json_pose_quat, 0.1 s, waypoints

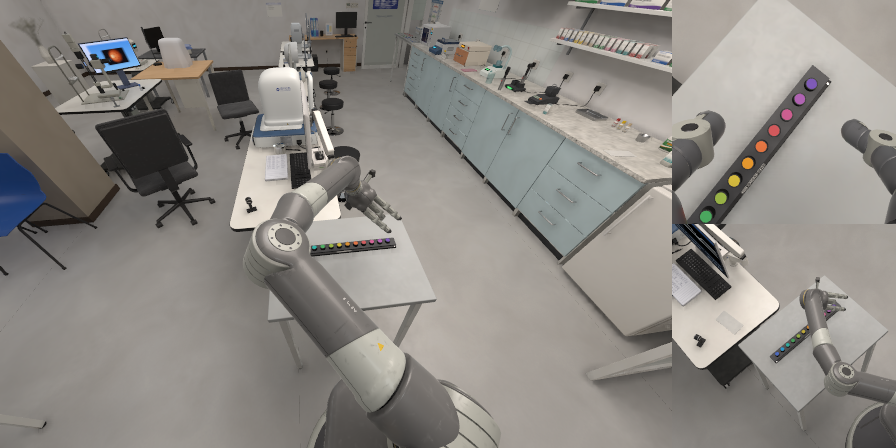R 756 89 235, 35 -37 -86, -67 -74 4, 95, tips 0 -60 176, 30 124 157, 0 58 178, -30 122 159. Camera 20 163 899, 70 5 -72, 8 -100 0
{"arm": {"position": [0.756, 0.089, 0.235], "rotation": [0.113, 0.902, -0.342, 0.239], "gripper": 0.095, "thumb": [0.000, -0.060, 0.176], "index": [0.030, 0.124, 0.157], "middle": [0.000, 0.058, 0.178], "ring": [-0.030, 0.122, 0.159]}}

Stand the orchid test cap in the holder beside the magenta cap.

{"arm": {"position": [0.755, 0.095, 0.242], "rotation": [0.114, 0.902, -0.343, 0.237], "gripper": 0.096, "middle": [0.000, 0.059, 0.178], "ring": [-0.030, 0.126, 0.156]}}
